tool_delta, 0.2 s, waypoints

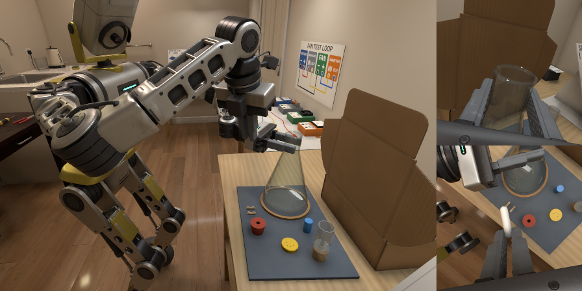R 67 211 479, 17 95 25, 82 1 -57, 8. L 199 280 556, 82 4 -57, -57 1 -82, 42. Camera 489, -1 45 89, 100 2 0

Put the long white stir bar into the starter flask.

R501500500500500500497 L517503495500500512492
